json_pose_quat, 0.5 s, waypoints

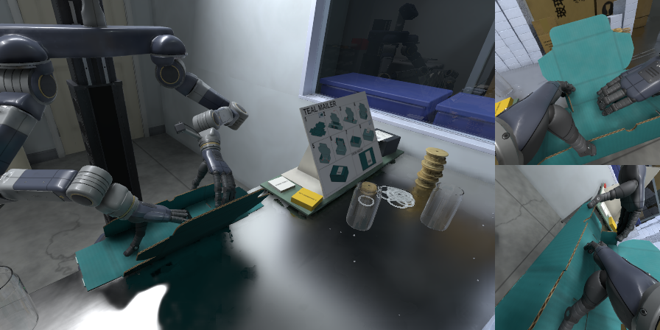R 501 -74 747, 26 1 -97, 4 100 2, 96, tips 15 -37 105, 21 130 107, 4 130 108, -13 131 105, -31 125 83. L 489 75 819, 14 -44 -89, -99 1 -16, 96, tips 16 19 119, 21 -113 120, 5 -115 121, -13 -115 117, -29 -111 97. Base. Camera 1018 -271 1275, -63 60 -49, 67 74 5
{"right": {"position": [0.501, -0.074, 0.747], "rotation": [0.129, 0.020, 0.991, 0.008], "gripper": 0.096, "thumb": [0.015, -0.037, 0.105], "index": [0.021, 0.130, 0.107], "middle": [0.004, 0.130, 0.108], "ring": [-0.013, 0.131, 0.105], "little": [-0.031, 0.125, 0.083]}, "left": {"position": [0.489, 0.075, 0.819], "rotation": [0.101, 0.672, -0.702, 0.214], "gripper": 0.096, "thumb": [0.016, 0.019, 0.119], "index": [0.021, -0.113, 0.120], "middle": [0.005, -0.115, 0.121], "ring": [-0.013, -0.115, 0.117], "little": [-0.029, -0.111, 0.097]}, "base": [0.000, 0.000, 0.000]}

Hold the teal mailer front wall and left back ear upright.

{"right": {"position": [0.499, -0.075, 0.737], "rotation": [0.128, 0.014, 0.992, -0.002], "thumb": [0.018, -0.036, 0.106], "index": [0.026, 0.123, 0.112], "ring": [-0.013, 0.131, 0.104], "little": [-0.030, 0.125, 0.083]}, "left": {"position": [0.486, 0.075, 0.802], "rotation": [0.010, 0.687, -0.725, 0.050], "thumb": [0.015, 0.018, 0.120], "middle": [0.004, -0.114, 0.121], "ring": [-0.012, -0.114, 0.117]}}
